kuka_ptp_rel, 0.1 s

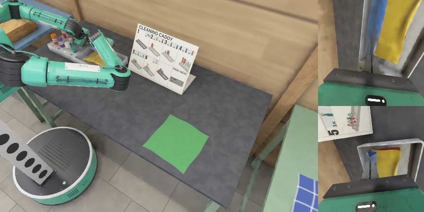R joints 62 43 -78 106 -136 75 -26, 638 -199 99, 45 0 -89, -89 -1 -45, 2. L joints 74 18 -93 94 47 -78 -9, 639 -1 99, 45 0 -89, -89 1 -45, 2. Torso joints 686. Base. Camera -154 -1037 1008, 52 32 -79, 53 -85 0

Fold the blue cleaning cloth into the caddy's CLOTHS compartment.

R: PTP_REL {A1 -0.82, A2 0.41, A3 -0.33, A4 0.93, A5 -0.97, A6 -0.18, A7 0.84}
R: GRIP(1.2)
L: PTP_REL {A1 -0.39, A2 0.19, A3 -0.79, A4 0.99, A5 -0.72, A6 0.04, A7 1.23}
L: GRIP(0.0)
